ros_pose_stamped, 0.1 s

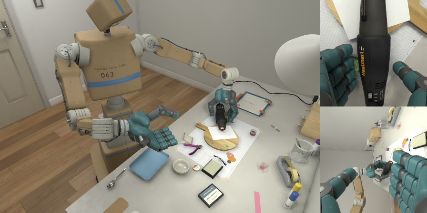R 660 67 1041, 12 97 -23, 7 -24 -97, 75, tips 0 -52 180, 43 49 184, 14 49 184, -14 49 184, -43 49 184. L 462 543 799, 5 -4 -100, -60 -80 1, 83, tips 0 56 181, 43 -53 184, 14 -53 184, -14 -53 184, -43 -53 184. Camera 1215 -252 1605, -72 36 -59, 44 90 0
right_pose: {position: {x: 0.6602, y: 0.0674, z: 1.0414}, orientation: {x: -0.784, y: 0.011, z: -0.068, w: 0.617}}
right_gripper: {position: 0.0749}
right_thumb: {thumb_x: 0.0000, thumb_y: -0.0517, thumb_z: 0.1802}
right_index: {index_x: 0.0427, index_y: 0.0490, index_z: 0.1836}
right_middle: {middle_x: 0.0142, middle_y: 0.0490, middle_z: 0.1836}
right_ring: {ring_x: -0.0142, ring_y: 0.0490, ring_z: 0.1836}
right_little: {little_x: -0.0427, little_y: 0.0490, little_z: 0.1836}
left_pose: {position: {x: 0.4618, y: 0.5433, z: 0.7986}, orientation: {x: 0.949, y: -0.313, z: 0.029, w: 0.013}}
left_gripper: {position: 0.0831}
left_thumb: {thumb_x: 0.0000, thumb_y: 0.0557, thumb_z: 0.1805}
left_index: {index_x: 0.0427, index_y: -0.0532, index_z: 0.1837}
left_middle: {middle_x: 0.0142, middle_y: -0.0532, middle_z: 0.1837}
left_ring: {ring_x: -0.0142, ring_y: -0.0532, ring_z: 0.1837}
left_little: {little_x: -0.0427, little_y: -0.0532, little_z: 0.1837}

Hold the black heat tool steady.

right_pose: {position: {x: 0.6601, y: 0.0676, z: 1.0414}, orientation: {x: -0.784, y: 0.011, z: -0.068, w: 0.617}}
right_gripper: {position: 0.0759}
right_thumb: {thumb_x: 0.0000, thumb_y: -0.0522, thumb_z: 0.1802}
right_index: {index_x: 0.0427, index_y: 0.0496, index_z: 0.1836}
right_middle: {middle_x: 0.0142, middle_y: 0.0496, middle_z: 0.1836}
right_ring: {ring_x: -0.0142, ring_y: 0.0496, ring_z: 0.1836}
right_little: {little_x: -0.0427, little_y: 0.0496, little_z: 0.1836}
left_pose: {position: {x: 0.4618, y: 0.5433, z: 0.7989}, orientation: {x: 0.949, y: -0.313, z: 0.029, w: 0.013}}
left_gripper: {position: 0.0752}
left_thumb: {thumb_x: 0.0000, thumb_y: 0.0507, thumb_z: 0.1805}
left_index: {index_x: 0.0427, index_y: -0.0482, index_z: 0.1837}
left_middle: {middle_x: 0.0142, middle_y: -0.0482, middle_z: 0.1837}
left_ring: {ring_x: -0.0142, ring_y: -0.0482, ring_z: 0.1837}
left_little: {little_x: -0.0427, little_y: -0.0482, little_z: 0.1837}
